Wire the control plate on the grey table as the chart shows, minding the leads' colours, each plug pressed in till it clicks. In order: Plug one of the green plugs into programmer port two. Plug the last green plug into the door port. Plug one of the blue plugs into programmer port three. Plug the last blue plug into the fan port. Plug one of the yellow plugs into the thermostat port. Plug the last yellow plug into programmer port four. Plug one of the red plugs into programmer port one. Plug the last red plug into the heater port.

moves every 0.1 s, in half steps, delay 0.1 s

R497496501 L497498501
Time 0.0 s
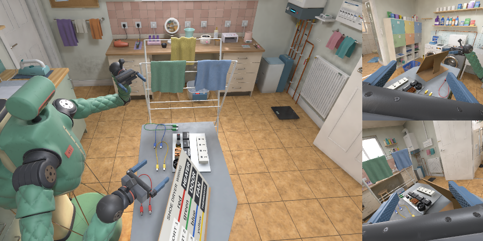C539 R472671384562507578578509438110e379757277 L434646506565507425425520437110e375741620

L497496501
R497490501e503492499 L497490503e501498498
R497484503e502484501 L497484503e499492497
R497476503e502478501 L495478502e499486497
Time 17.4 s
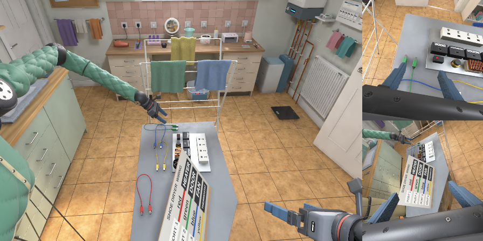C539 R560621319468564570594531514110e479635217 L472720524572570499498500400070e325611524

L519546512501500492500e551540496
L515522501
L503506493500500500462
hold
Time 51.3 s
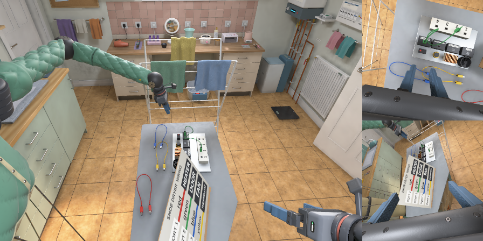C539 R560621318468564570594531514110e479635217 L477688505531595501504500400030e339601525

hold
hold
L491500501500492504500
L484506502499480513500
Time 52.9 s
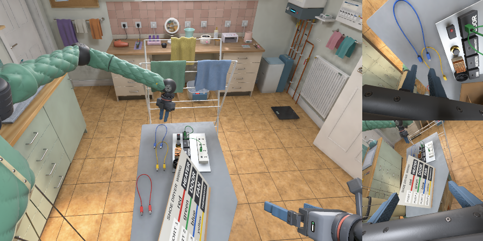C539 R560621319468564570594531515110e478635217 L467707505482595473582500443026e358609523

L493542484469454514500
L495542485470454510500
L495548481472456506500
L495552479475462503500
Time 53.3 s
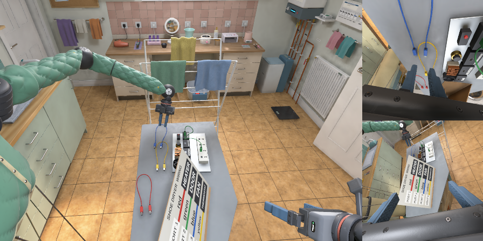C539 R560621319468564570594531515110e479635217 L466718502486583447597500474026e359615522

L495552479484476502500
L495544481494490500500
L499522487498498499500
hold
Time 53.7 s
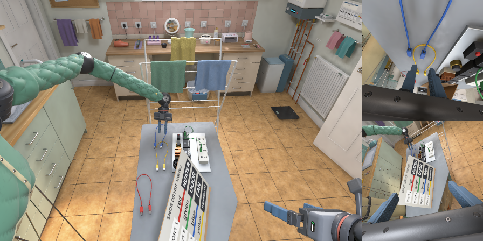C539 R560621319468564570594531514110e479635217 L466729498496576435600500493026e359621521

hold
hold
hold
hold
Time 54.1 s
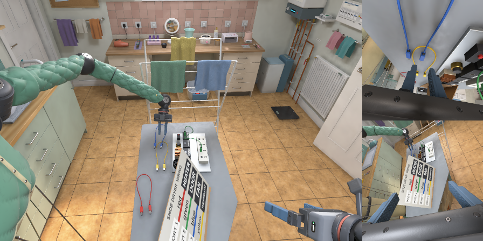C539 R560621319468564570594531515110e479635217 L466730498496575434600500493026e360621521

L495510485
L494522472
L493532467
L494536470
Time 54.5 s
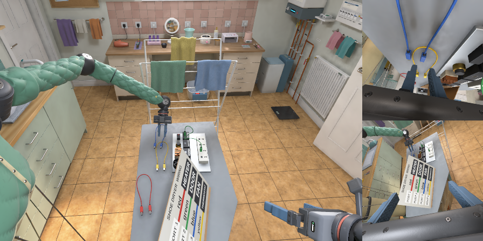C539 R560621319468564570594531515110e479635217 L465733495495575434600500493026e360622521

L496530477
L496518488
L496514494
L498514495
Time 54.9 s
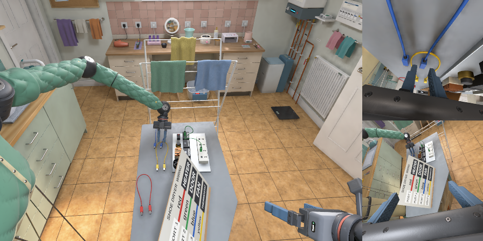C539 R560621319468564570594531515110e479635217 L465740491495575434600500493026e362626519

L500514496
L498512493
L498506495
hold
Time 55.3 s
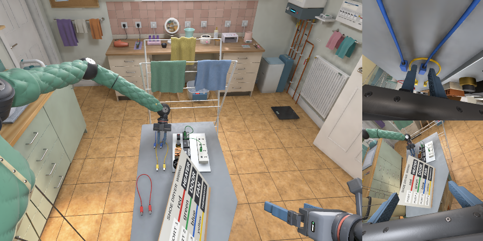C539 R560621319468564570594531515110e479635217 L465744490496575434600500493026e363628519

hold
L499496497500500500474
hold
hold
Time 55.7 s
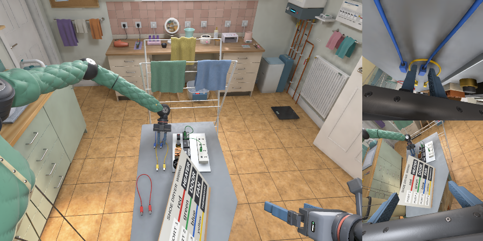C539 R560621319468564570594531515110e479635217 L465744490495575434600500493016e363628519

hold
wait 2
L501472496
L503448497500506500500e517484500
L507436498500526500500
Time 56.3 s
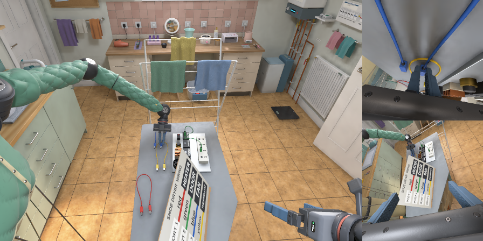C539 R560621319468564570594531515110e479635217 L465742490495575434600500493012e363627519

L509440499502544501500
L510450497502554501500
L509460499502558501500
L509466499502560501500
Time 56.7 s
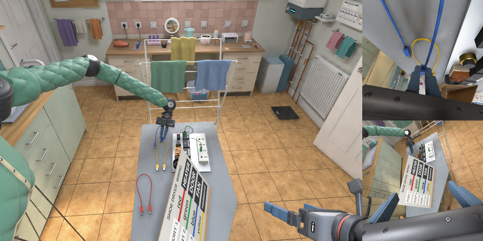C539 R560621318468564570594531515110e479635217 L467731490478576439594500466012e369623518

L508470501503558499500
L509472504503558497500
L509474504503558497500
L511474504503558497500
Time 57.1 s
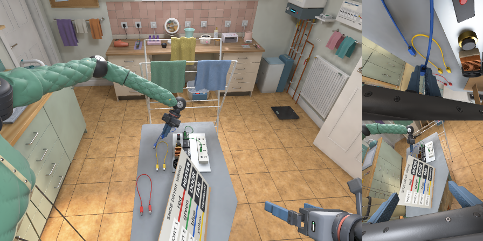C539 R560621319468564570594531515110e479635217 L469725491455577455570499429012e380622515

L514476503504558495500e565492476
L518476505505558493500
L522476504503558493500
L524476505504558491500
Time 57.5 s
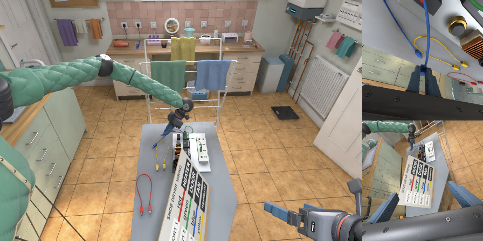C539 R560621319468564570594531515110e478635217 L473720492443580479534500406012e389619513

L525478503502556490500
L528476504501556487500
L531478503499558487500
L533480502497554486500
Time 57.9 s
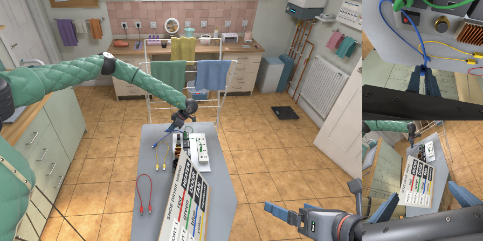C539 R560621319468564570594531515110e478635217 L479716494446584505491500400012e393616512

L536480501496554483500
L537482497494554483500e517488494
L542480497490554481500
L542482497486552482500
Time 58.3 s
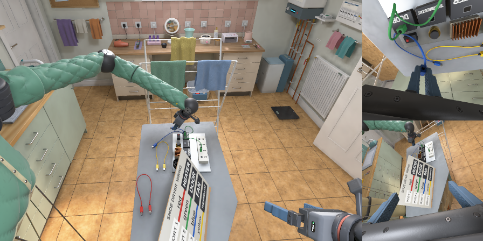C539 R560621319468564570594531515110e479635217 L487712494462590521451500413012e393612512

L543484495484550481500
L546486492480550479500
L549486489476550480500
L546490488470546482500
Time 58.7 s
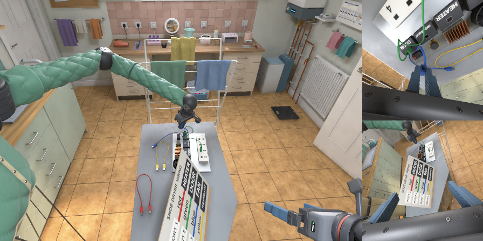C539 R560621319468564570594531515110e479635217 L497710494484597520421500438012e390610514

L546490486466542483500
L544494485462540483500
L543494484459536484500
L541496484454532486500
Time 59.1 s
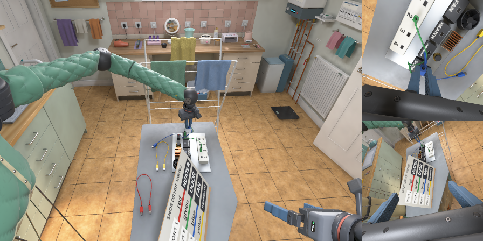C539 R560621319468564570594531515110e479635217 L508708491500600498405499467012e388612514

L535498481450528489500
L533500481448522491500
L531502482445518494500
L529506481446514496500e571562450
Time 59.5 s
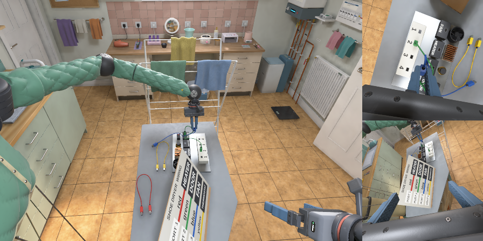C539 R560621319468564570594531514110e479635217 L516709488504592462401500489012e391620512

L531514482446510496500e579568438
L529538486458504497500
L524564488471502497500
L514566491485500499500
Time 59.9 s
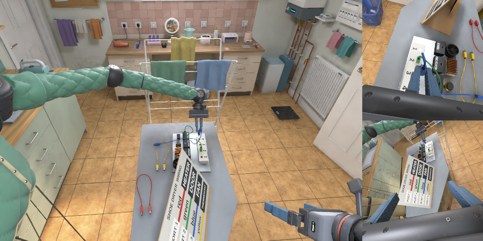C539 R560621319468564570594531515110e479635217 L523713486502572430400500496012e402632503

L504550495
L496526499
L494506498
hold
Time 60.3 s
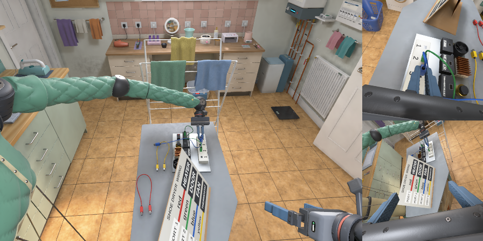C539 R560621319468564570594531515110e478635217 L526725485503567425400500496012e408641496

hold
hold
hold
hold
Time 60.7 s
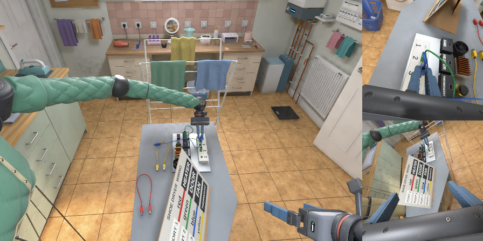C539 R560621318468564570594531515110e478635217 L526725485503567426400500496012e408641496

L498504495500502500500
L498512495
L498514495
L497510497502500501500
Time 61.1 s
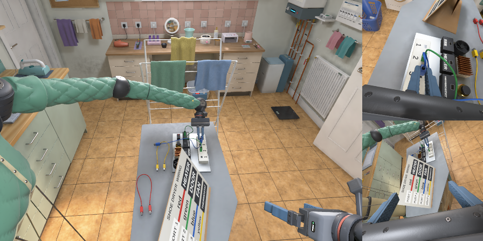C539 R560621319468564570594531515110e478635217 L526727484502567425400500497012e410642494

L497508497
L496508499
L497508497
L497506497
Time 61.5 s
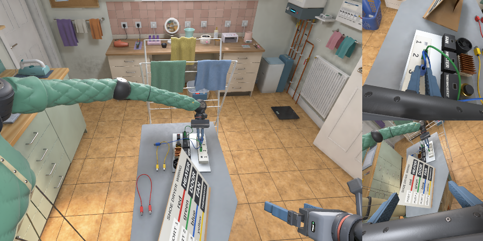C539 R560621319468564570594531515110e478635217 L526730485501567426400499497012e410643493

L497504497
hold
hold
hold
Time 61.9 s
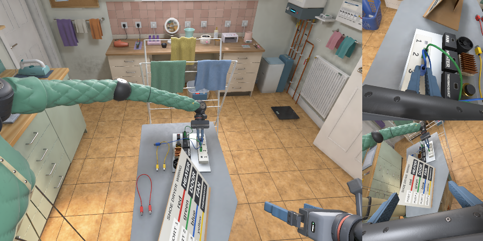C539 R560621318468564570594531515110e479635217 L526731484502567426400500498012e411644492

L497504497
L497508497
L497510497
L497512497
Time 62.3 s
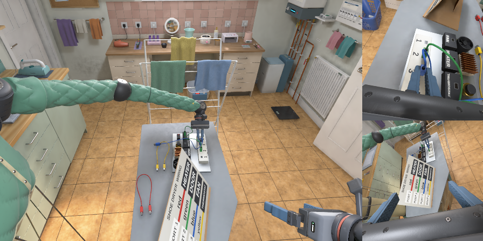C539 R560621318468564570594531515110e479635217 L526732484502567425400500498012e412644492

L497514497
L497514497
hold
hold
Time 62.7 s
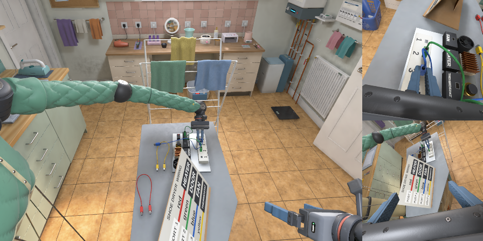C539 R560621318468564570594531515110e479635217 L526733484501566425400499498012e413645490

L497504497
L497498497503500499514
hold
hold
hold
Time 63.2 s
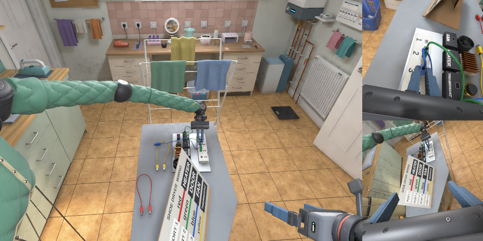C539 R560621319468564570594531515110e479635217 L526733485501566425400500498020e412645491

L496490499
L496476516
L495458535502498501500
L496442554513498501500
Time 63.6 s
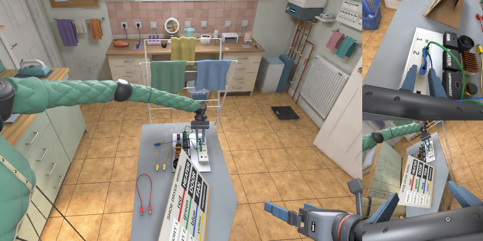C539 R560621318468564570594531514110e478635217 L526732486502567426400500498026e412644492

L497434563523500500500
L497434557539502500500
L497436542551500500500e497426529
L496430533556500500500
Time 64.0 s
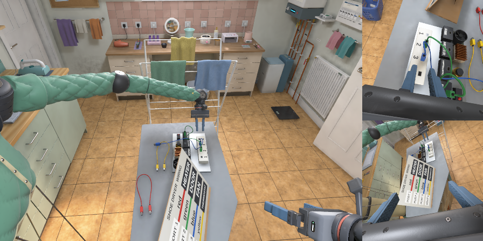C539 R560621319468564570594531515110e478635217 L525719499501578438400500497026e408633499

L497420531551500500500
L499406530532500501500
L499396532513500501500
L497406529
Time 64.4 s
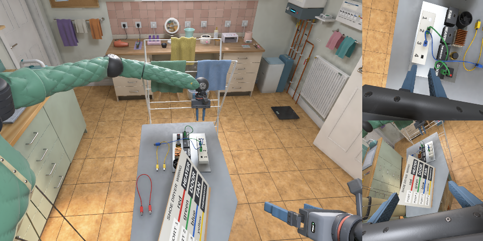C539 R560621318468564570594531515110e478635217 L525703506501595468400500497026e402616507

L496426522
L497458507
L498482499
hold
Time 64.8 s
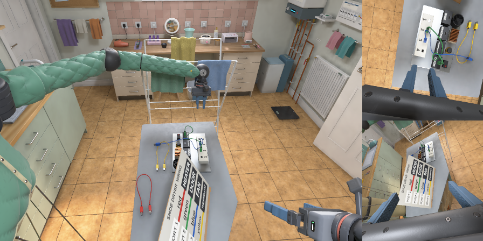C539 R560621319468564570594531515110e479635217 L525687511501595469400500497026e399609510

hold
L473494485502496501500
L447492475506490502500
L425494471513478501500e444484528
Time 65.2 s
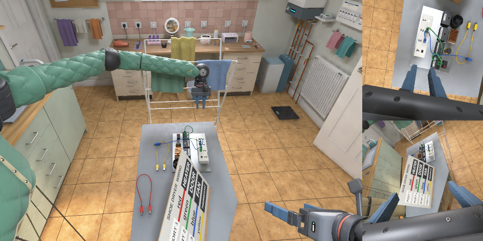C539 R561621319468564570594531515110e478635217 L523687510501595470400500496026e397609511

L419498467521464502500
L418502468526454506500
L424506469526450510500
L432514472525450512500
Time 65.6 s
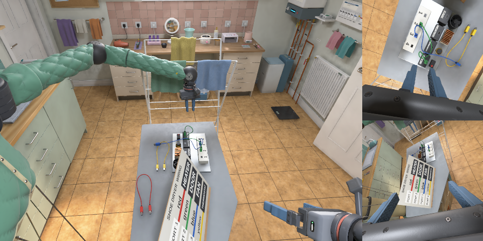C539 R560621318468564570594531514110e478635217 L507687504505599484404500472026e379604519

L435522475525450514500
L434528477523450518500
L434530477523450519500
L436534477520448521500
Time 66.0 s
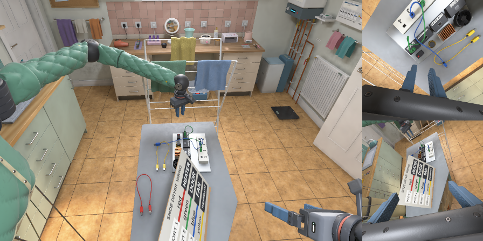C539 R560621318468564570594531515110e479635217 L492693498496600504422499438026e373603520

L440540479519448522500e542514486
L444546478518448526500e550518483
L450548481513450527500e555522480
L455554483511450526500
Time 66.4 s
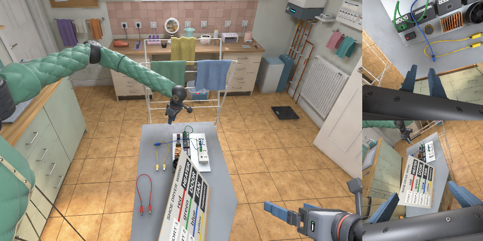C539 R560621319468564570594531515110e479635217 L480702494476596513452500412026e377605519

L457558483509450527500
L458568486505456526500
L458578488505462521500
L465570491502478511500
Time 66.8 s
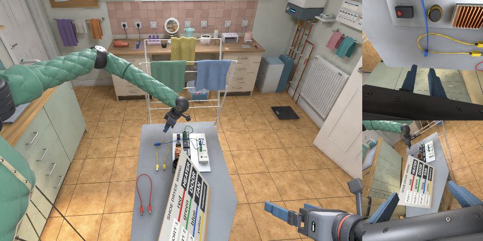C539 R560621319468564570594531515110e479635217 L471716491454589506486500401026e383611516

L476552495
L488526498500500500500
L494506498
hold
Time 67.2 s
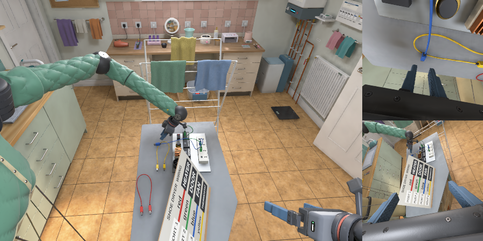C539 R560621319468564570594531515110e479635217 L465728490449586502496500400026e385617515

hold
hold
hold
hold
L498496499
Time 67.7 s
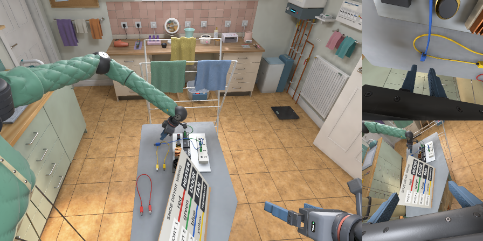C539 R560621319468564570594531515110e479635217 L465728490449586502496500400026e385617515

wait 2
L499496497
hold
L493506497
L479526498500502500500
L472544500500504500500
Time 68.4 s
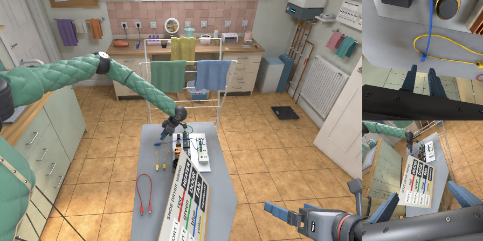C539 R560621319468564570594531515110e479635217 L465729490449586502496500400026e385617515

L472554500502504501500
L479550498502504501500e525524484
L488534498500502500500
L494512498
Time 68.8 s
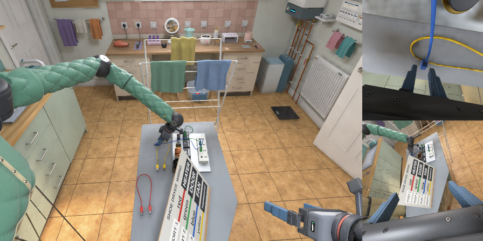C539 R560621319468564570594531514110e479635217 L460740491449586504493500400026e385621514

hold
hold
L499496497500500500474
hold
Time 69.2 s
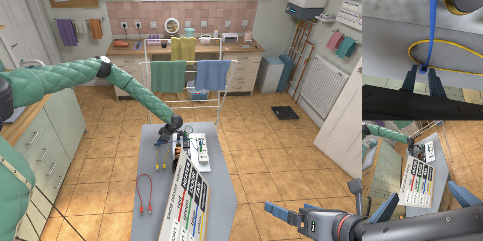C539 R560621319468564570594531515110e479635217 L459742491449586504493500400026e385622514

hold
hold
hold
hold
hold
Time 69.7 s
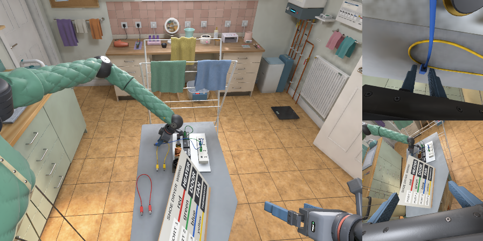C539 R560621319468564570594531515110e479635217 L460742491448586503493500400026e386622513

hold
hold
hold
L499470497
L502442494499502497500
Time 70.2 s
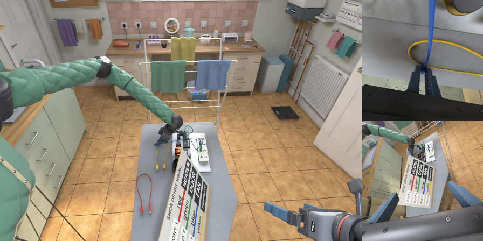C539 R560621319468564570594531515110e479635217 L459742491448586504493500400012e386622514

L511412487492508493500
L517396479483516489500
L523394474474522484500
L528400472467528479500e483468511
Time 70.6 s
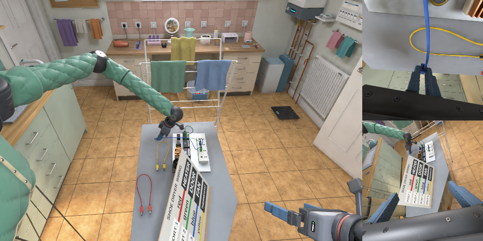C539 R560621319468564570594531515110e479635217 L462726488453588501486494401012e379615517

L532404467464530477500
L536408462464530477500
L539412459466530478500
L544412453466532478500
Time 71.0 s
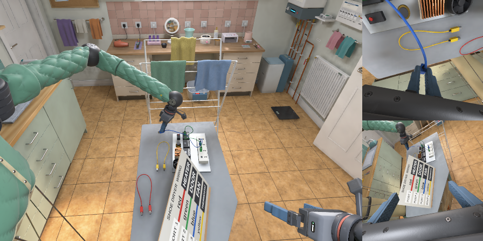C539 R560621318468564570594531515110e479635217 L469705482467594487463475411012e372608520

L547420450466532476500
L552426447467534474500
L553442445468534473500
L556456442469534469500e539510487
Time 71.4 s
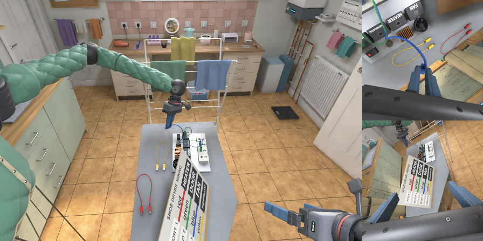C539 R560621319468564570594531515110e479635217 L480688472479593470437464431012e372606521

L554478444471534465500e542514486
L550496448471536463500
L543514456471534463500
L538528461472534461500
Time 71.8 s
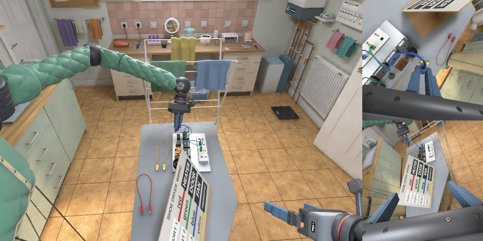C539 R560621319468564570594531515110e479635217 L492683460491588454413470460012e376608519

L533544464472534461500
L527560468474532462500
L522584472479524471500
L518604477486518480500
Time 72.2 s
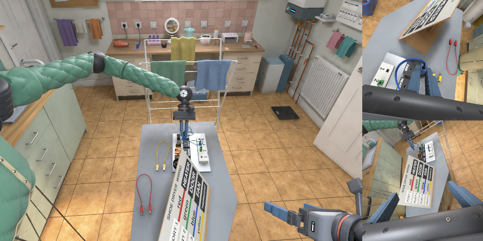C539 R560621319468564570594531515110e479635217 L500693453501578437401491488012e379618517

L513612483494508489500e548564465
L506612490497502497500
L500586496
L497560497
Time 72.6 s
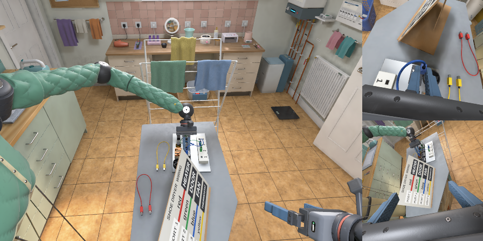C539 R560621319468564570594531515110e479635217 L504717450502573431400500497012e385631511

L496528499503500499500
hold
L499496497
hold
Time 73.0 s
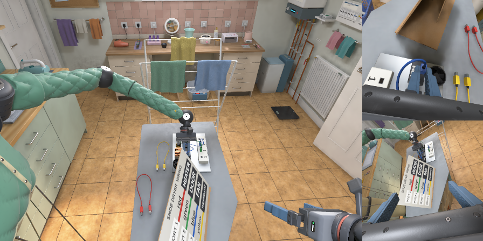C539 R560621319468564570594531515110e478635217 L504725450502573432400500497012e386635510

hold
hold
L499506497
L500514496497500501500
